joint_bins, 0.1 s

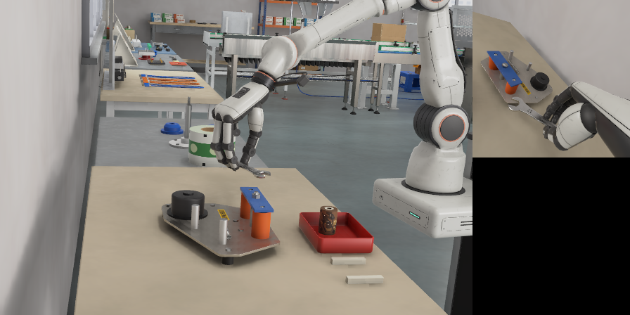R joints 9 7 113 19 34 -50, 629 -19 962, -4 1 -100, 98 21 -3, 11, tips 21 51 175, 34 84 178, 9 84 178, -14 61 79, -31 60 72. Torso joints 468. Base. Camera 1187 1467 1347, -34 -91 -23, -94 33 6

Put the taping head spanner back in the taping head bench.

136 136 121 137 141 93 0 128 128 128 128 128 128 128 128 128 128 128 128 128 128 128 128 128 128 128
